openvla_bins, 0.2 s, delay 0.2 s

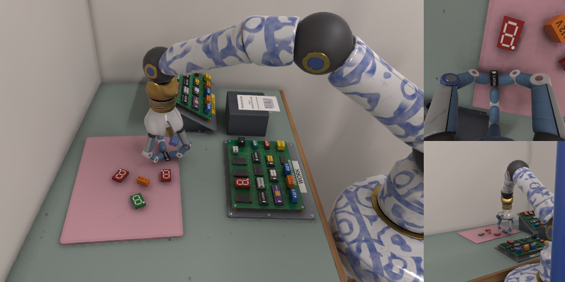R -118 36 871, -5 78 63, -99 -13 9, 20, tips 0 -18 134, 15 8 131, -17 10 132. Base. Camera 594, 6 -77 -63

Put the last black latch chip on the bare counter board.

128 128 128 128 128 128 8 128 129 128 128 128 128 128 128 128 128 128 128
